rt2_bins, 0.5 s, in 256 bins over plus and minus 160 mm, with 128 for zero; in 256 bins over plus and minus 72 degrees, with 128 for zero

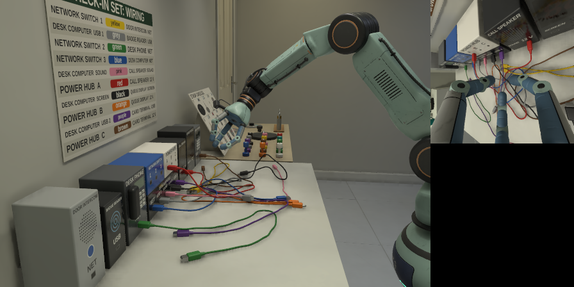R 551 -163 140, 50 51 -70, -50 -49 -71, 30, tips 0 -23 146, 20 11 147, -20 11 147. Base. Camera 354 903 381, 18 -96 -22, -98 -19 -1

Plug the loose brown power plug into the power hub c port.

0 137 112 127 126 127 106 210 128 130 127 125 126 126 132 126 126 128 128 128
